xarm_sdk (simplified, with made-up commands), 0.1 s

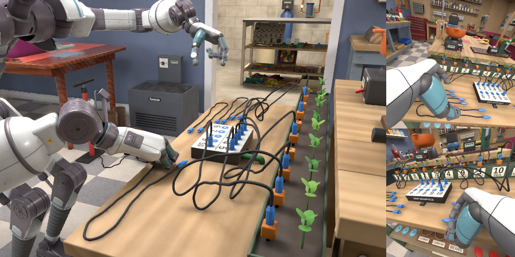R 708 -146 -1, 0 64 -77, 100 1 1, 0, tips 25 41 132, 28 67 135, 8 54 88. L 692 286 192, 18 -62 -76, -96 -28 0, 50, tips 21 -9 153, 21 -106 154, 8 -54 93. Base. Camera 1084 -857 409, -35 86 -37, 93 37 0
right.set_servo_cartesian([707.6, -146.3, -0.6, 179.3, -40.0, 91.1])
right.set_gripper_position(0)
right.move_thumb(25.4, 40.9, 132.2)
right.move_index(27.5, 67.4, 134.8)
right.move_middle(8.4, 53.7, 88.0)
left.set_servo_cartesian([691.5, 286.4, 192.1, 180.0, -40.4, -73.7])
left.set_gripper_position(359)
left.move_thumb(21.3, -9.4, 153.4)
left.move_index(21.2, -106.0, 154.4)
left.move_middle(8.2, -54.2, 92.9)
base.move(0.0, 0.0, 0.0)

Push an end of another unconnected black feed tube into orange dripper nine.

right.set_servo_cartesian([707.5, -146.3, 7.1, 179.1, -40.0, 91.2])
right.set_gripper_position(1)
right.move_thumb(25.6, 49.8, 129.2)
right.move_index(29.1, 58.9, 130.8)
right.move_middle(8.4, 53.6, 84.0)
left.set_servo_cartesian([691.8, 286.4, 192.0, 180.0, -40.4, -73.6])
left.set_gripper_position(355)
left.move_thumb(21.9, -9.6, 153.2)
left.move_index(21.3, -106.1, 154.4)
left.move_middle(8.1, -53.7, 92.5)
